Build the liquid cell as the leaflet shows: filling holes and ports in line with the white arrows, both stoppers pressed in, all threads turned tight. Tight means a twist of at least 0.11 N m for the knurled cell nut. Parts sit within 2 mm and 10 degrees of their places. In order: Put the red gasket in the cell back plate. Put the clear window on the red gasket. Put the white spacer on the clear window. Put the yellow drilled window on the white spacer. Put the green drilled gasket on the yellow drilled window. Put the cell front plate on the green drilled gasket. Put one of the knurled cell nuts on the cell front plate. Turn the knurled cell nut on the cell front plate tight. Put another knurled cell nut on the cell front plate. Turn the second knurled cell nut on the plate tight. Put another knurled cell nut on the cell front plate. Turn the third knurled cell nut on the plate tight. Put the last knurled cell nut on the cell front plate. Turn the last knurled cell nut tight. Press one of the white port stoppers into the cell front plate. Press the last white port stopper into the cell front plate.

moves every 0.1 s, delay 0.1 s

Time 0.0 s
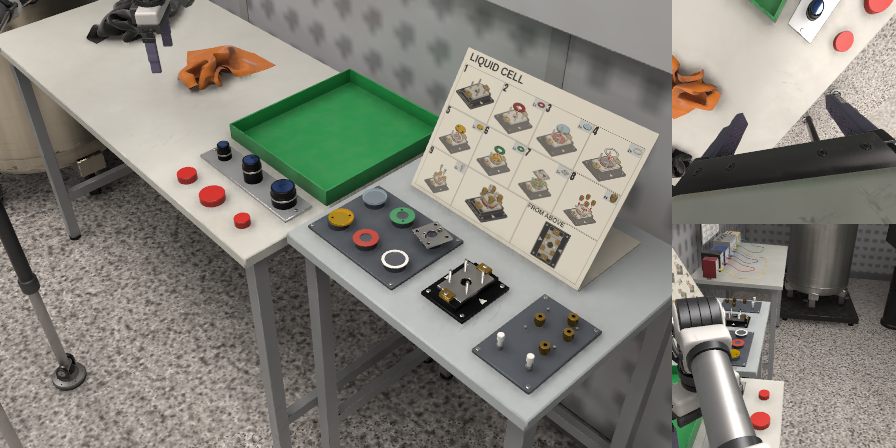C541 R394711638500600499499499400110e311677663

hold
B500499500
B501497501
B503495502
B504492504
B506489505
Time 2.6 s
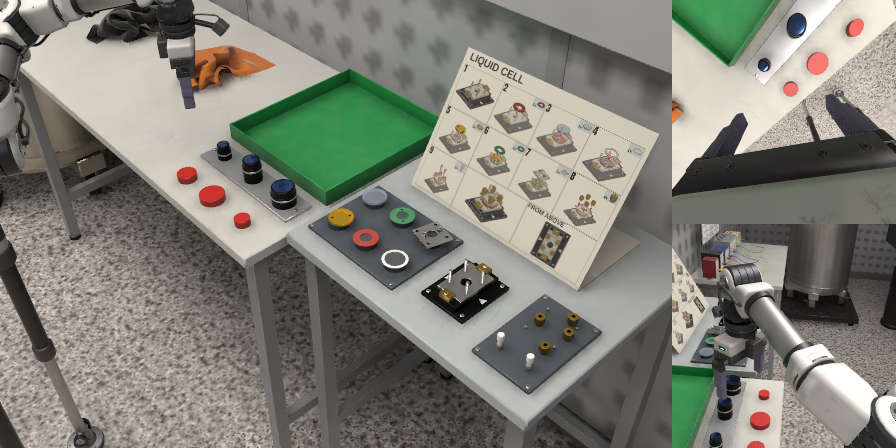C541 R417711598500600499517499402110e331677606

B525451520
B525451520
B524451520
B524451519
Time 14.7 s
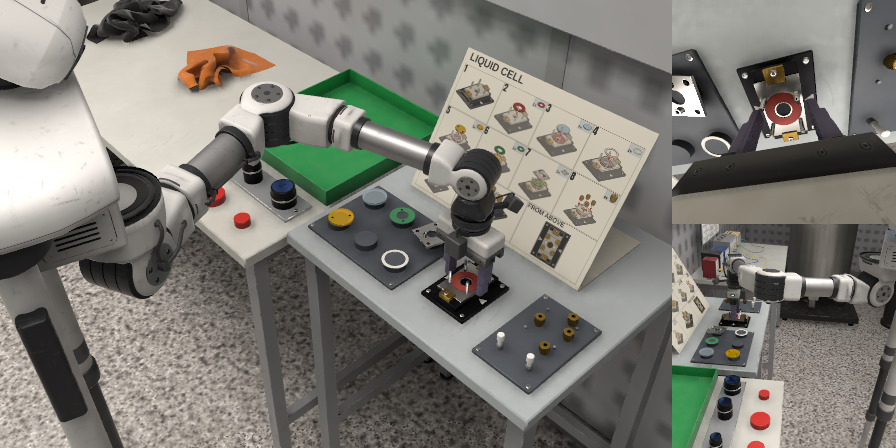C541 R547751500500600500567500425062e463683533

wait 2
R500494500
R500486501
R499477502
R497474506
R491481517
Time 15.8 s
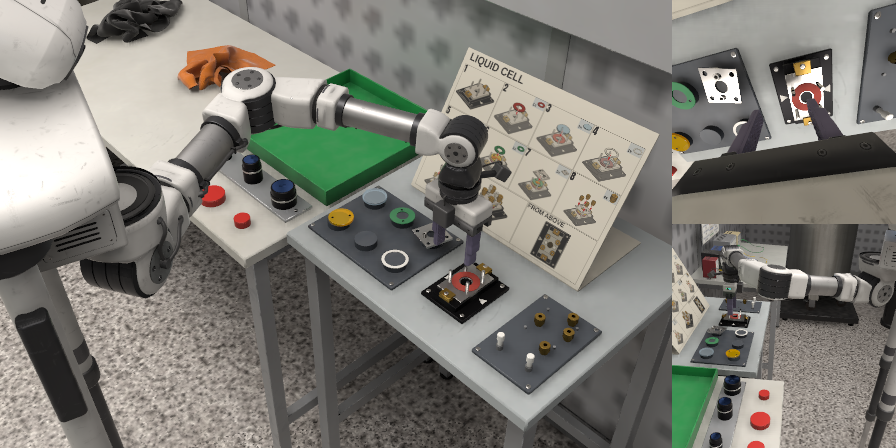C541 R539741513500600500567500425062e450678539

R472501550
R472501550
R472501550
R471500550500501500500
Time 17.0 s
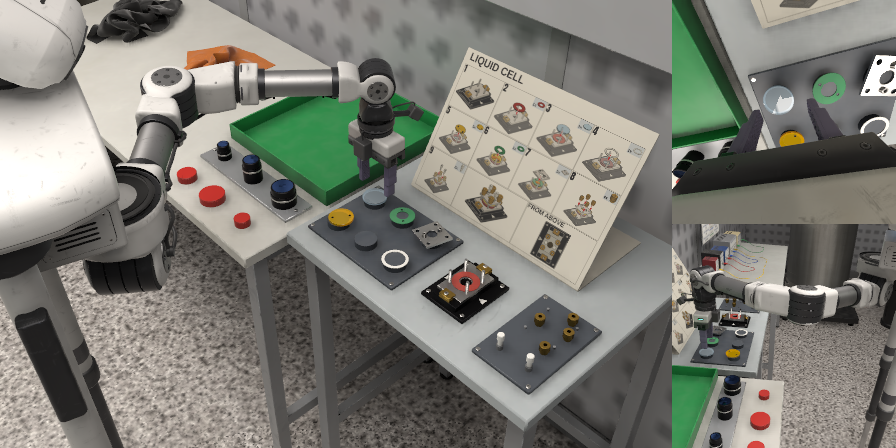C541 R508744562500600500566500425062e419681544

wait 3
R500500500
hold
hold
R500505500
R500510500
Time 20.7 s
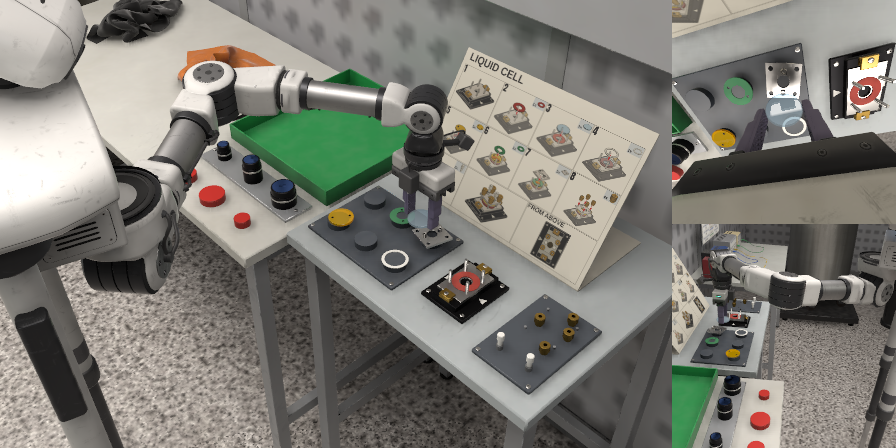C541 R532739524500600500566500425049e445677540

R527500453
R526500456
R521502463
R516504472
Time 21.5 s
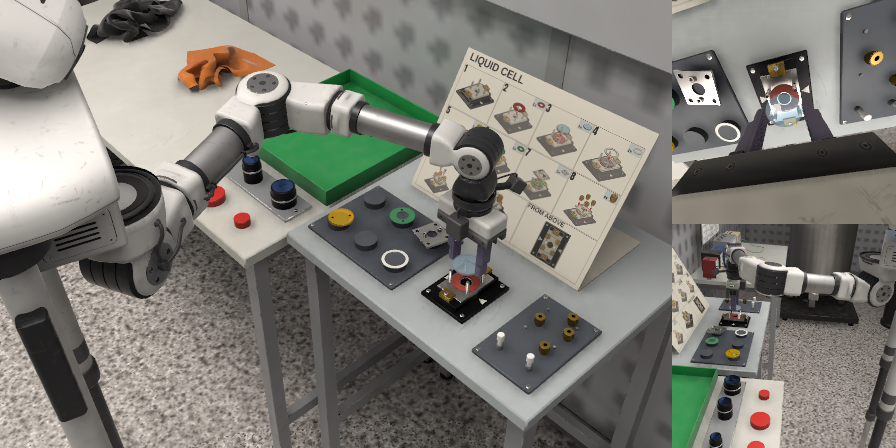C541 R547742500500600500566500425049e462678533

hold
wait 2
R500503500
R500506500
R500510500
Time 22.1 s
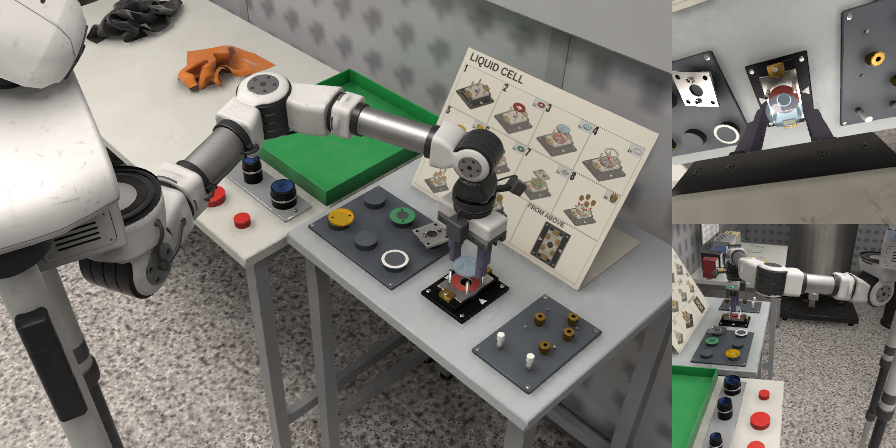C541 R547743500500600500566500425049e463679533

R500512500
R500514500
R500514501
R500511501
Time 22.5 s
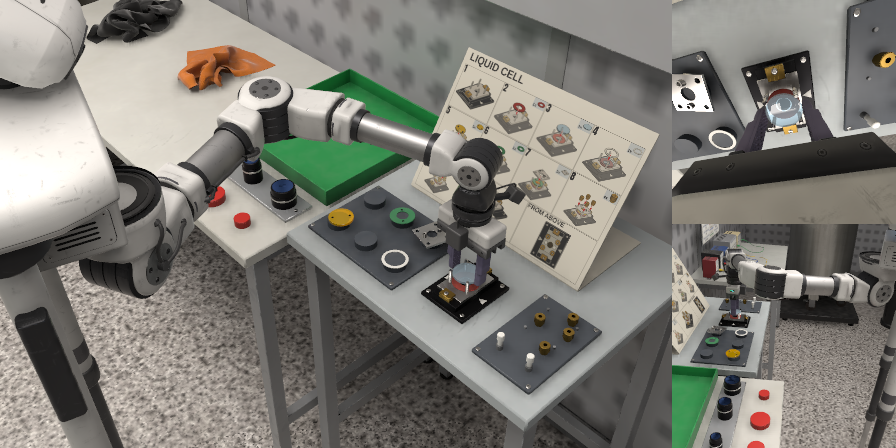C541 R547748500500600500566500425049e463682533

R500507500
R500504500
hold
R500500500
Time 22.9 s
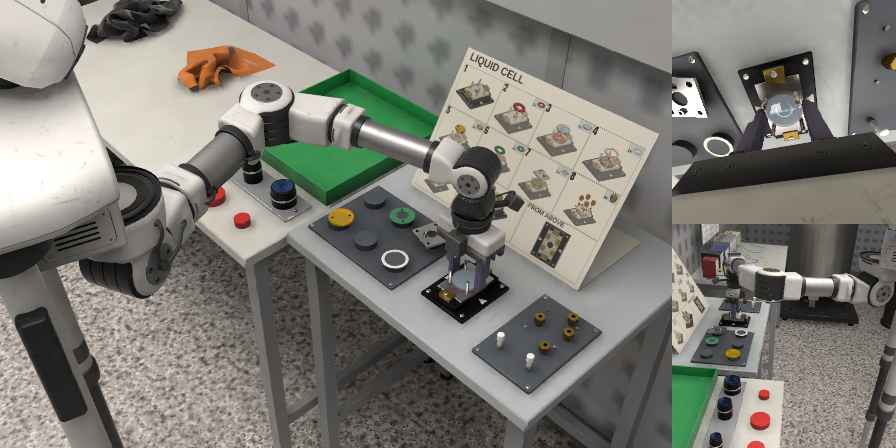C541 R547750500500600500566500425049e463683533

hold
hold
R500500500500500500513
hold
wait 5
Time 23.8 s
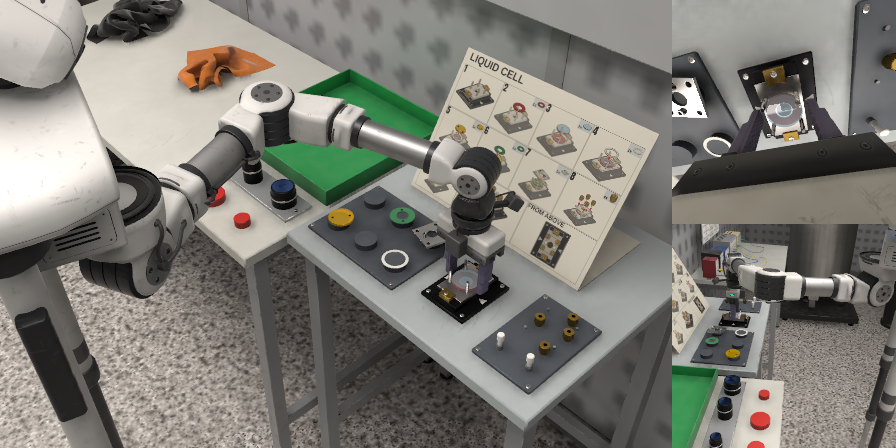C541 R547750500500600500566500425062e463683533

hold
R500494500
R500488500
R498479501
R495476503
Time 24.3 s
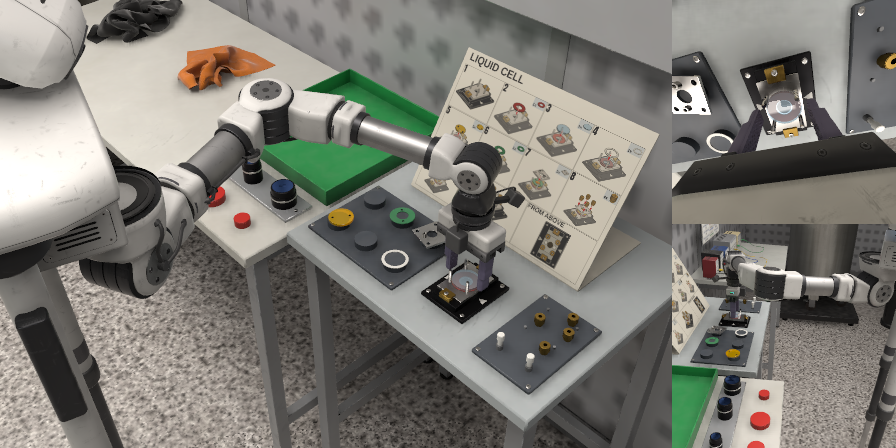C541 R547746500500600500566500425062e462680533

R485481509
R475491515
R464498521
R457501525
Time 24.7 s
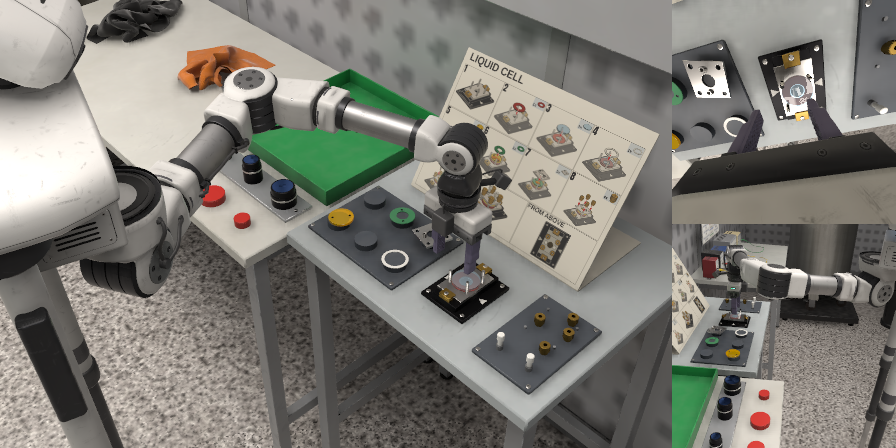C541 R538741505500600500566500425062e453677538

R455502526
R459503524
R468507519
R476511514
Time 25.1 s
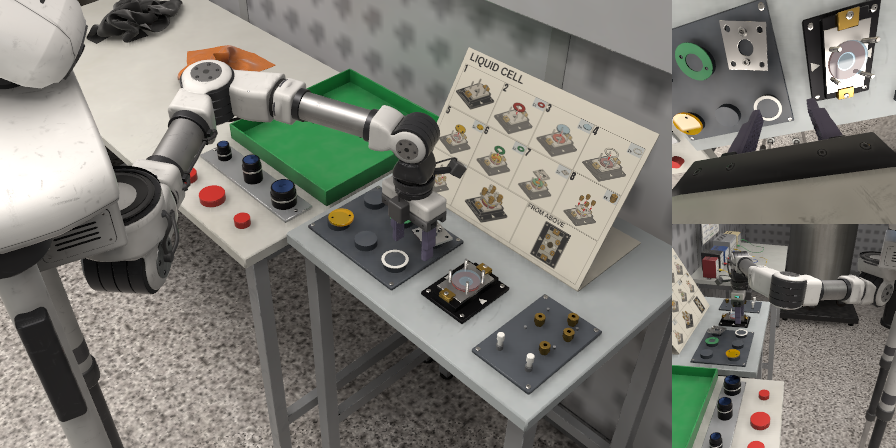C541 R521742515501600500566500425062e435677543

R485512508
R492509505
R497505502
hold
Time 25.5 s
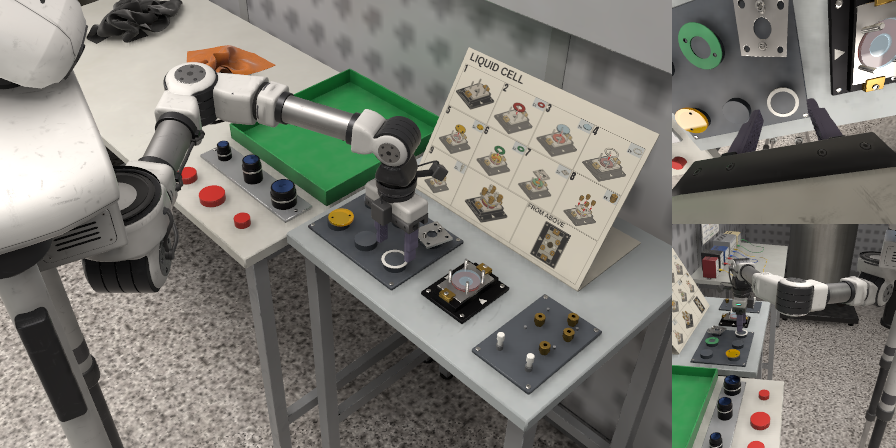C541 R517746517500600500566500425062e430679544

hold
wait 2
R500504500
R500509500
R499513500
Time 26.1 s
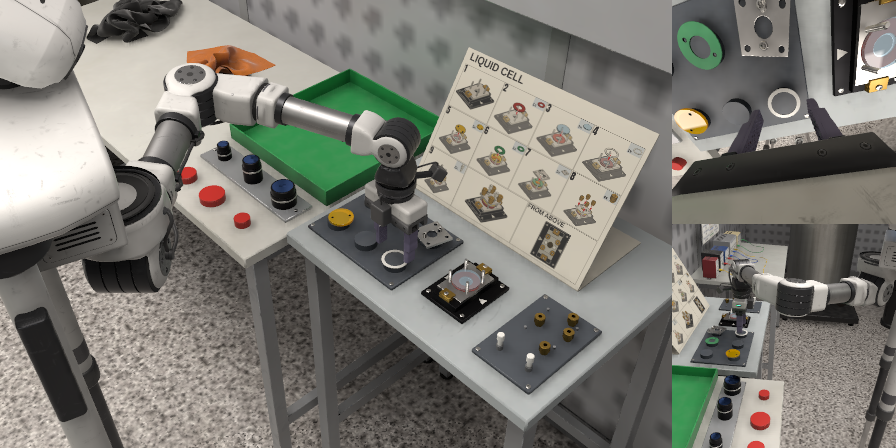C541 R517747517500600500566500425062e430679544

R499514500
R500511500
R500507500
R500503500
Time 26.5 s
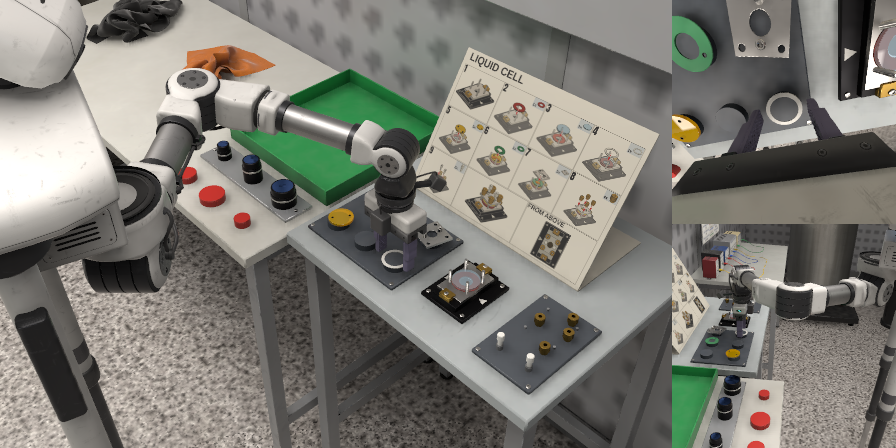C541 R516752517500600500566500425062e430682544

hold
hold
R500500500500500500485
hold
hold
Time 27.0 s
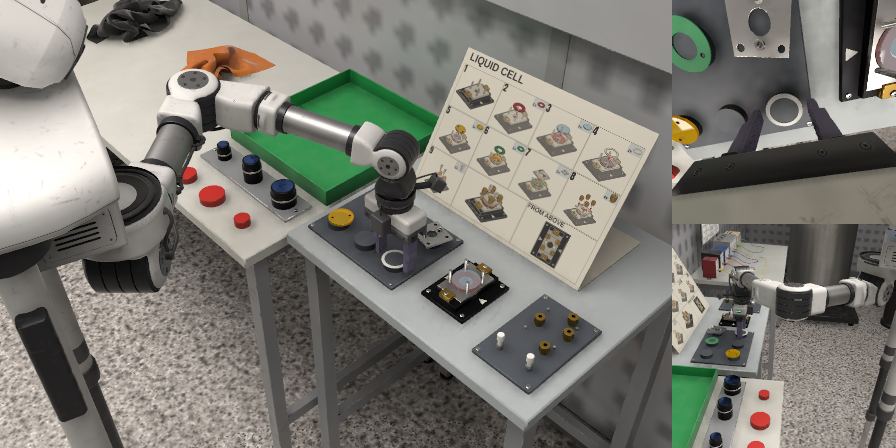C541 R516752517500600500566500425053e430682544

hold
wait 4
R500494500
R500487499
R502476499
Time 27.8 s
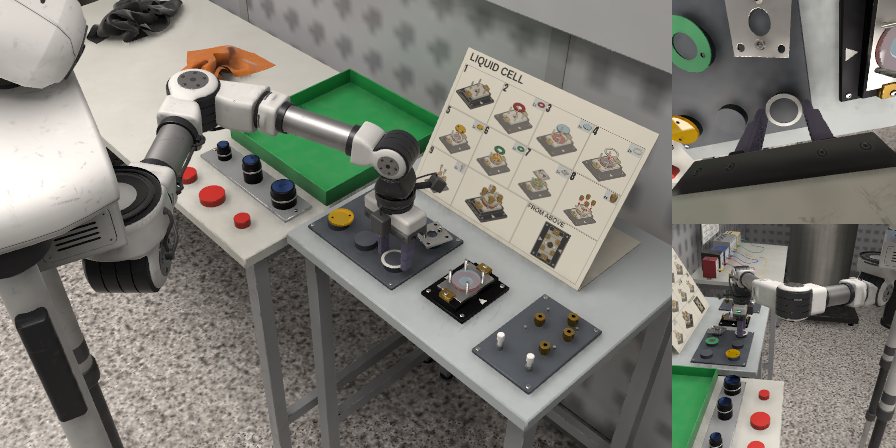C541 R516751517500600500566500425049e430681544

R506470497
R516473491
R526483484
R538492478
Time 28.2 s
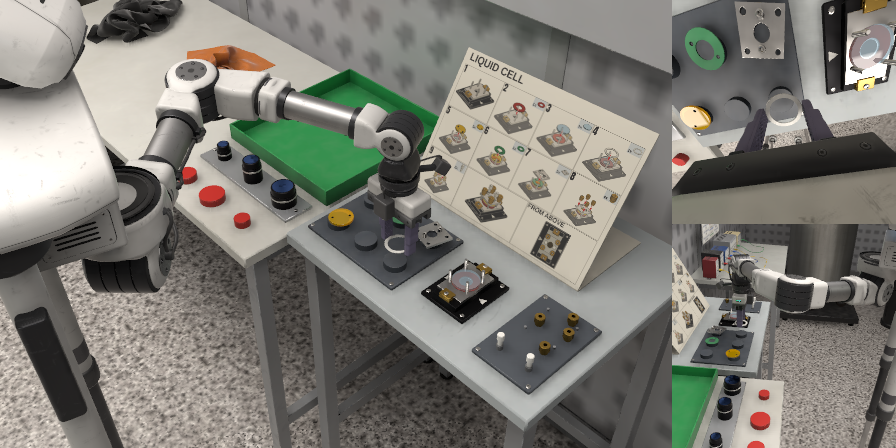C541 R521740514500600500566500425049e436676542

R544498474
R544500474
R541501476
R533502481
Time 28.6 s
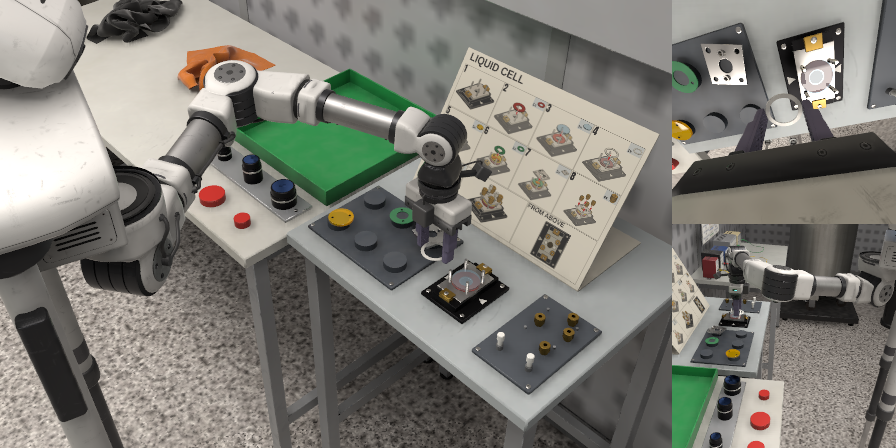C541 R538739505500600500566500425049e455676536

R525505485
R514507492
R506508496
R502505500
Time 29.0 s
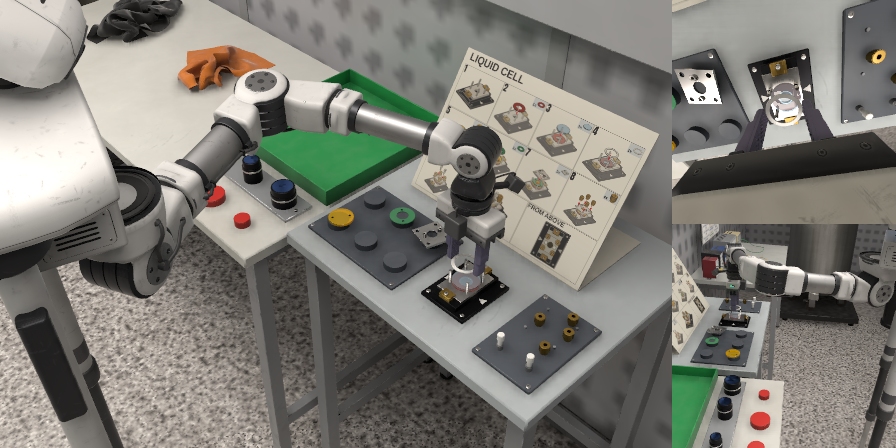C541 R547741500500600500566500425049e462678533

R500502500
hold
hold
hold
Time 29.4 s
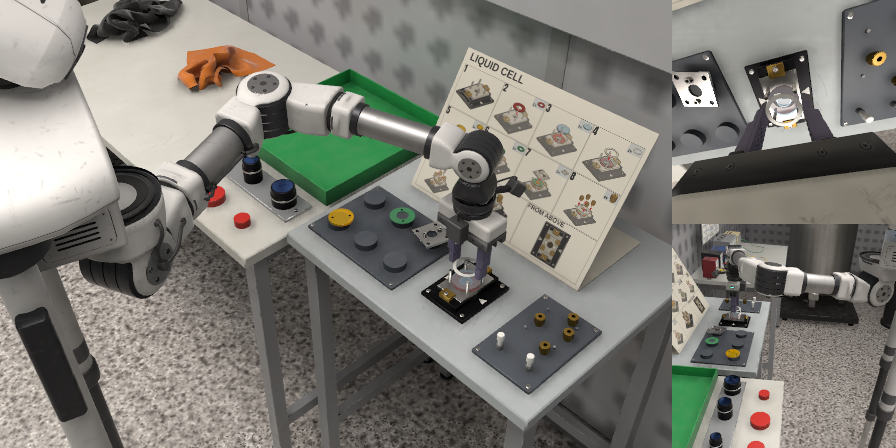C541 R547742500500600500566500425049e462678533

R500504500
R500508500
R500513500
R500515500
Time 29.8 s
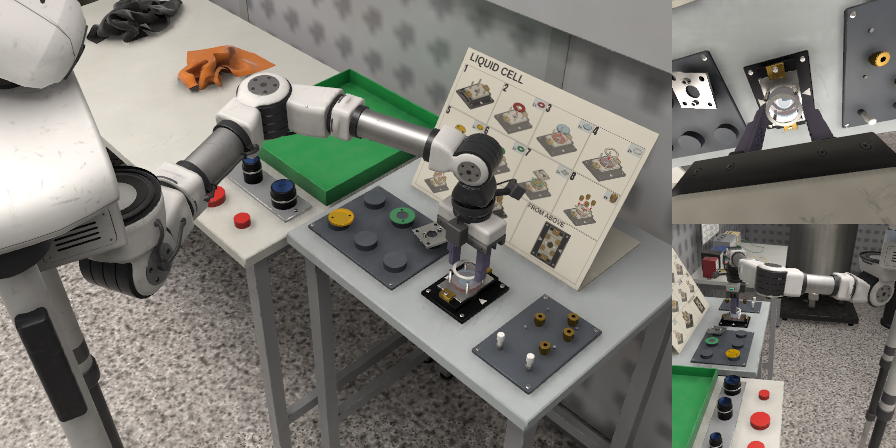C541 R547745500500600500566500425049e463679533

R500514500
R500509500
R500504500
hold
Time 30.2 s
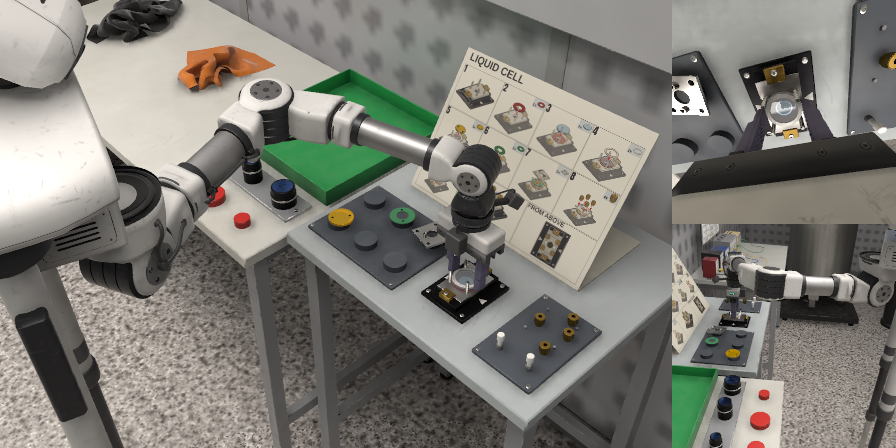C541 R547749500500600500566500425049e463681533

hold
R500500500500500500513
hold
hold
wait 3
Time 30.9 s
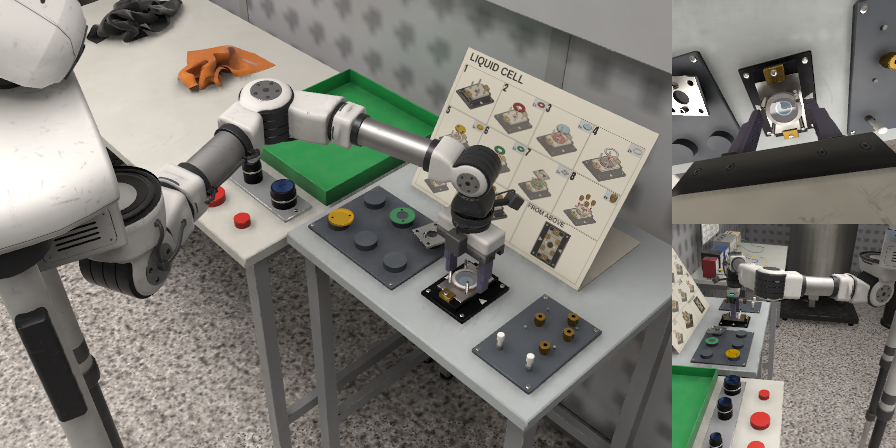C541 R547749500500600500566500425062e463681533

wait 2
R500494500
R499488500500499500500
R497480502500498500500
R493478506500496500500
